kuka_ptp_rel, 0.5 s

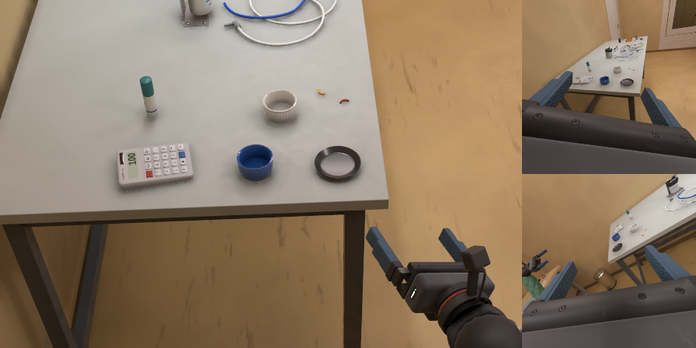R joints 10 38 1 144 -117 53 23, 597 -194 262, 68 72 -10, 64 -65 -40, 110. L joints 14 21 47 131 81 -87 134, 571 523 289, 86 -50 -8, -49 -78 -40, 110. Torso joints 641. Camera 184 1204 1204, 49 -51 -71, -76 -65 -6

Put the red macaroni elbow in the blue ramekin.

R: PTP_REL {A1 0.03, A2 0.01, A3 -0.05, A4 -0.06, A5 0.01, A6 0.02, A7 0.00}
L: PTP_REL {A1 0.46, A2 0.53, A3 -4.86, A4 0.46, A5 -4.78, A6 0.33, A7 2.66}
